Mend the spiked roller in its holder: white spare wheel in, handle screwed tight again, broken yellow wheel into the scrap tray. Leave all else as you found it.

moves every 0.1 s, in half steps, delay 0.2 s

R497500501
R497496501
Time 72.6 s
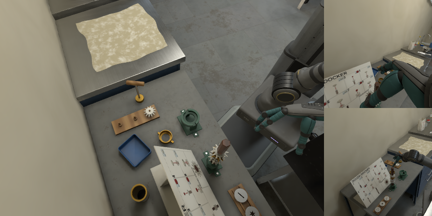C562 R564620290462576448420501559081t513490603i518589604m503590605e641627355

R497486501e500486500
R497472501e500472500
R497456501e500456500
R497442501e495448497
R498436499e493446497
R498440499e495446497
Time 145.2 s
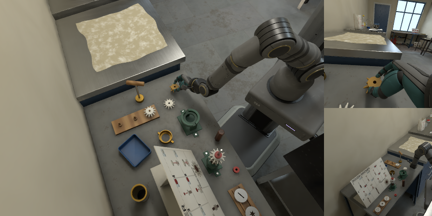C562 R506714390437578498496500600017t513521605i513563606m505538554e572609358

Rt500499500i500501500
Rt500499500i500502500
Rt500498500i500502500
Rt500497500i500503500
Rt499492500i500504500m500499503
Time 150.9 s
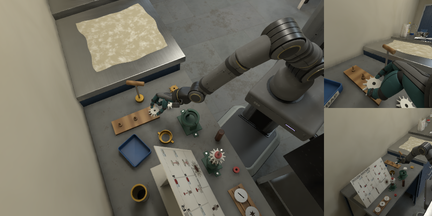C562 R485697350449575459437500578018t513517605i513559606m506537555e576606354

R605422410
R605422410501502498500
R603424409
R603424409
R605428410501502498500
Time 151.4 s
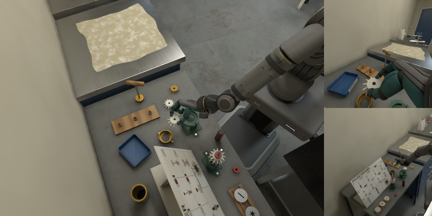C562 R507680331447575459438499579018t513517605i513559606m505538554e598592351

R608434407
R609446406
R609460406501502498500
R597474416
R579486431
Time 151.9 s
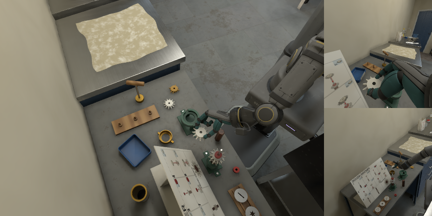C562 R529667312447575460439500579018t513517605i513559606m505538554e612587358

R554500452
R529514472
R513518486
R505514494
R501508498
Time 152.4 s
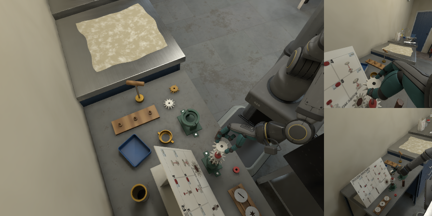C562 R543666300447575461440500580018t513517605i513559606m505538554e614587356

hold
hold
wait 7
R498502499
R499504497
R499506497
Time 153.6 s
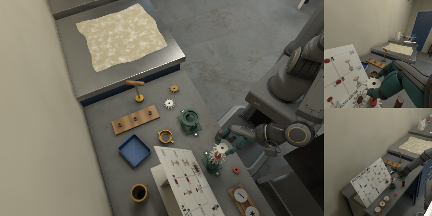C562 R543667300448575461440500580018t513517605i513559606m505538554e614587354

R498506499
R497508501
R499508502
R499508502
R500506500
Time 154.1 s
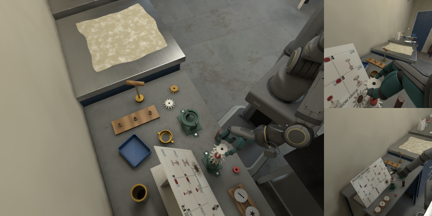C562 R543668299448576461440500580018t513517605i513559606m505538554e613587354

hold
hold
hold
R497512501
R497526501
R497536501
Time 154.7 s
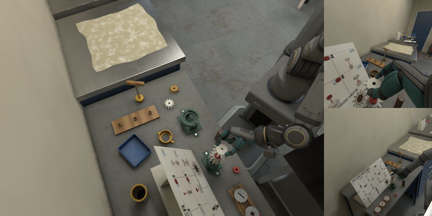C562 R543669299448575461440500580018t513517605i513559606m505538554e613588353

R497540501
R500540500
R500540500
R500536500
R499532502t501507499i500494499
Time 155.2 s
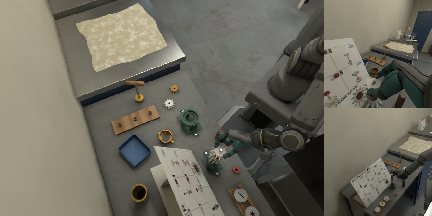C562 R543676299447575461440500580018t513517605i513559606m505538554e611589349

R499522502t500502500i500498500
Rt500499500i500501500
Rt500499500i501501500
Rt500498500i501502500
Rt500497500i500502500
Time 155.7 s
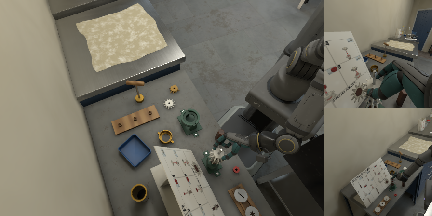C562 R543682299447575461440500580020t513516605i512560606m505538554e610591345

Rt500494500i500507500m500500501
Rt500493499m500499504
Rt500497499m500500505
Rt500501500m500500505
R501488503t500507500i500494499m500500505
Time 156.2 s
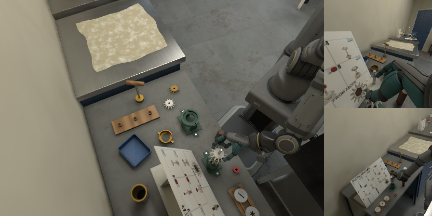C562 R543682300448575461440500580029t513510605i513567606m505537556e610591345

R506468507i500494499
R524466525501502498500
R554484550t500504500i500497500
R580526551502502496500t500501500i500499500m500500501
R594568525t500502500i500498500
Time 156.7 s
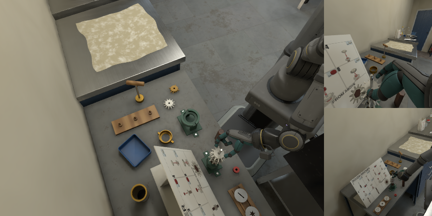C562 R545678302448576461440500580021t513516604i513562605m505537562e611589348

R596600493504502495500t499500500i500501500
R595616472504502495500
R589614467504502495500
R581602470
R565582475502500496500
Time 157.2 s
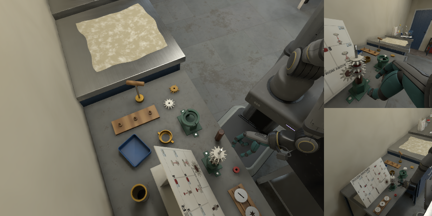C562 R565694304449577463441500581019t513517604i513562605m505537563e613591343

R545558484502500496500
R527536490
R512518494
R504508497
R501502498
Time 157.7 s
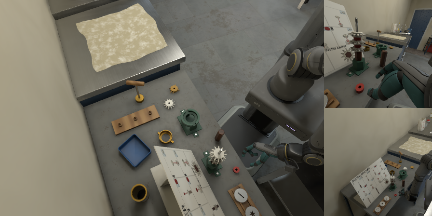C562 R576709299450579464442499581019t512517604i513562605m505537563e614602327

hold
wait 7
R496500503
hold
hold
hold
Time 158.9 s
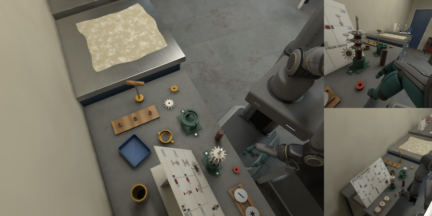C562 R577709299450579464441500581019t512517604i513562605m505537563e614602326

hold
R481508489
R462518478
R448526469
R447528468
R460530477
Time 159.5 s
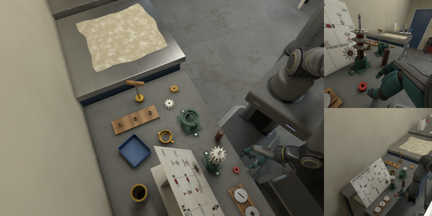C562 R573711297450579464441499581019t512517604i513562605m505537563e613604325

R474532485
R487532494
R495530497t500503500i500498500
R498520499t500505500i500496500
R500510500498500499500
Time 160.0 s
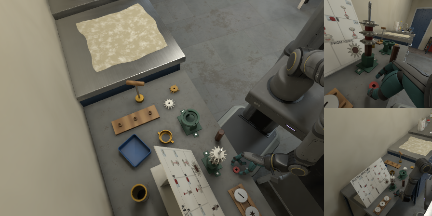C562 R567718293450579465442499581019t512517604i513562605m505537563e610610320

Rt500504500i500496500
Rt500504500i500496500
Rt500504500i500496500
R497498501t501500500i499500500
Rt500504499i500496499m500500499
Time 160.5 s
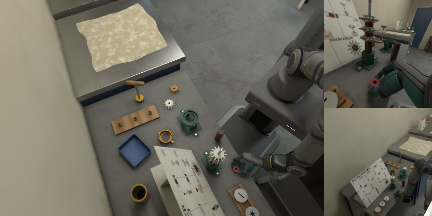C562 R567720293450579464441500581011t513523605i513557605m506537563e610612318

Rt500508498i501492498m500500497
R497486501t501510497i502490497
R496464503m500500497
R489430504m500500497
R480396506i501491498
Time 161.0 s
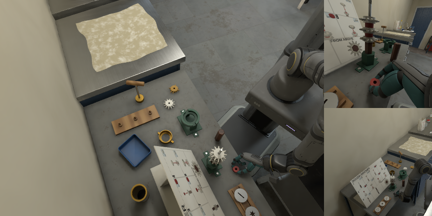C562 R566719293450579464441500581009t513524604i513555605m506537560e609611319

R470368508t500509498m500500497
R464352510
R462344511502498501500
R462340511m500500498
R454346514m500500498
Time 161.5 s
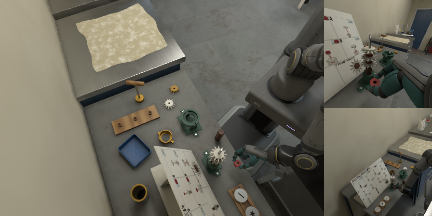C562 R562695294451579464441501581009t513524604i513555605m506537556e610597333

R439362516m500500498
R426396520500500500500m500501498
R422442520
R434482518
R455512512
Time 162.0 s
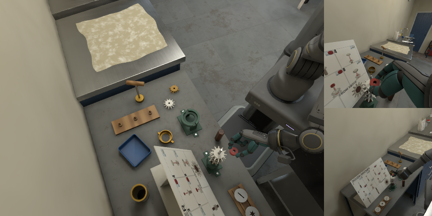C562 R550666297451579464440500580010t512524604i513555605m506538553e614587354

R475520506
R489516504
R495508502
hold
hold
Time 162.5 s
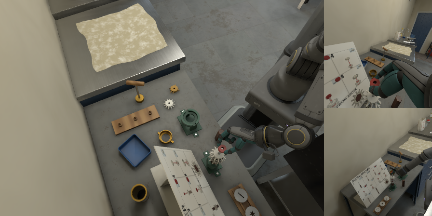C562 R543668299451579464440500580010t512524604i513555605m506538552e613588353

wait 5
R500502500
R500504500
R501506498500498500500
R500508500
R498508499
R498508499
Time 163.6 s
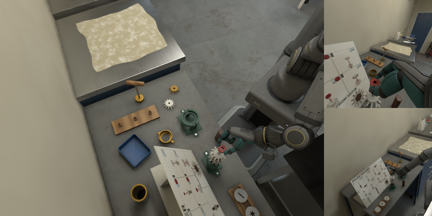C562 R543669299451579464440500580010t512524604i513555605m506538552e612588353

R498508499
R500508500
R499506502
hold
hold
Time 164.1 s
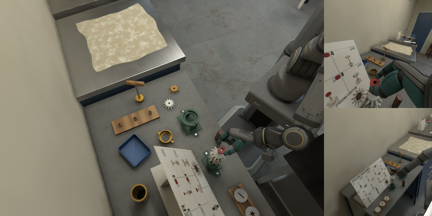C562 R543670299451579463440500580010t512524604i513555605m506538552e612588352

hold
R498512499
R498524499
R498536499
R499538502
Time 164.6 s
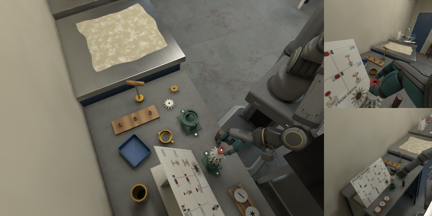C562 R543672299451579463440500580010t512524604i513555605m506538552e612588352

R499536502
R499530502t501507498i501494498
R498520499t500502500i500498500
R498510499500502500500t500499500i500501500
Rt500499500i500501500
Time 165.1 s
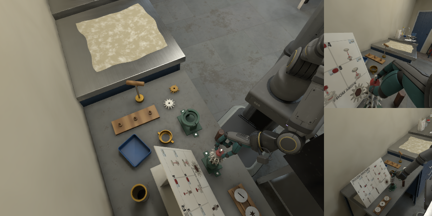C562 R543679299451579463440500580010t513524604i513556605m506538552e610590348

Rt500498500i500502500
Rt500498500i500502500
Rt500494500i500505500m500500501
Ri500504500m500499505
hold
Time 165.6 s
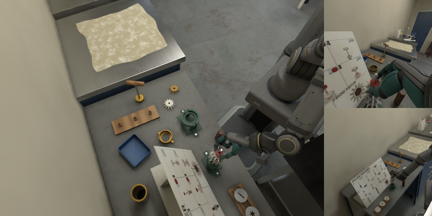C562 R543680299451579464440500580014t512521604i513559605m506538553e609590346

R499500502m500500505
R499486502t501497500i500503500m500500505
R498462504
R495428511m500500503
R489396523500498500500
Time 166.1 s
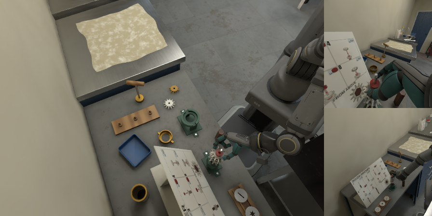C562 R543679299451579464440500580022t513516604i513563605m506537560e609590347

R476404551t500499500
R459448587499498502500
R446506614499498502500
R439552628499498502500
R440576631
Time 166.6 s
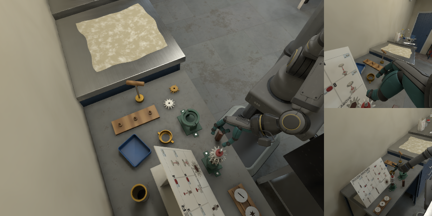C562 R539663308451579463439500580024t513514604i513565605m506537562e615586360

R442586632500498500500
R442588632500498500500
R442590632499498502500
R442590632499498502500
R444590633
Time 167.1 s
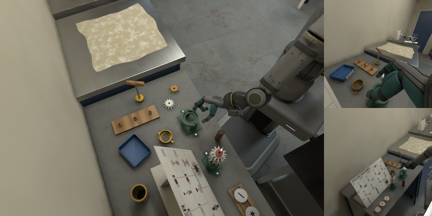C562 R526679336450578462438499579024t513514604i513565605m506537562e612586363

R445590631498498499500
R443590630498498499500
R445586625
R450578611497498501500
R460562589
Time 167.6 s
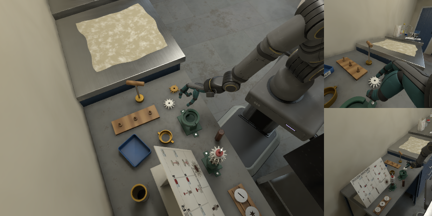C562 R514697363451578461437500578024t513514604i513565605m506537562e593592359

R469544565499498502500
R481526540
R489514519
hold
hold
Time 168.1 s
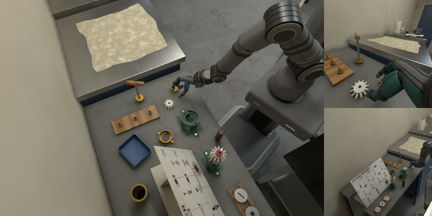C562 R507708379451577459436500577024t513514604i513565605m506537562e577602366

hold
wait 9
R485510484
R471520468500502500500
R457528455500504500500
R458530453
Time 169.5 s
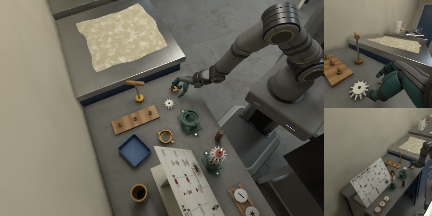C562 R506709379451577460436500577024t513514604i513565605m506537562e576603366

R466532464
R480534477500502500500
R489534490
R497530496t500503500i500497500
R498520499t500505500i500495500
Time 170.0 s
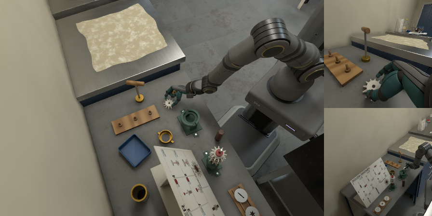C562 R499716371450577460438500578025t513514604i513565605m506537562e571610360

Rt500505500i500495500
Rt500505500i500495500
Rt499505500i500494500
Rt499506500
Rt499507499i500493499
Ri500492499
Rt499508499
R500494496t499502499
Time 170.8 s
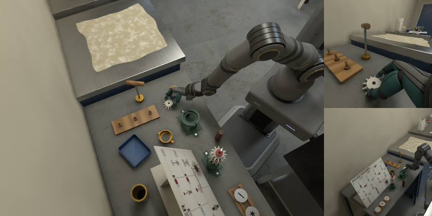C562 R498719371449577461438499578020t513516605i513561606m506537562e568613359

R501474489i500492499
R502446472499500502500i501491499
R504418449499500511500t501508499i501495499
R509400425502498519500t501513498i501493498m500500498
R510388409504498524500m500500497
R509384400503500526500t501510499i501491498
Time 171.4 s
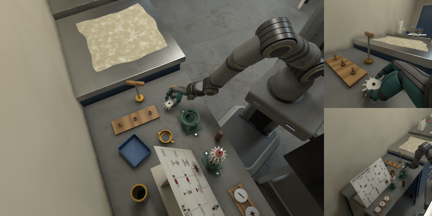C562 R499710366447575460438498578020t513515605i513558606m506537562e573608358

R510382399502502528500m500500497
R514382396501504525500
R517384395500506524500
R526390393498508519500m500500497
R543402390496508514500
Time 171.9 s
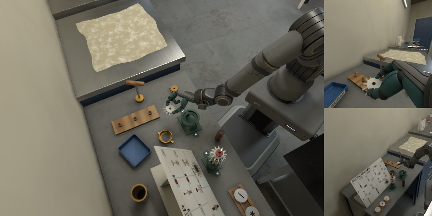C562 R501685345434565463440485579018t513517605i512559606m506537558e590596351

R564418389496508505500
R585438390496506494500
R602458396498502486500
R613476401500498478500
R619488408499494473500
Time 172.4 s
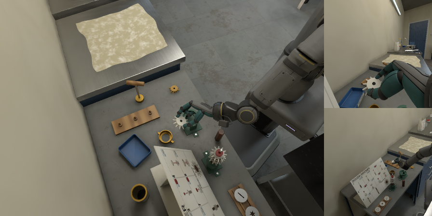C562 R513666322429560465445484582018t513517605i512559606m506537555e604590352

R617494412498492471500
R605498424499494469500
R585502438500496471500
R558510457500498476500
R533518473
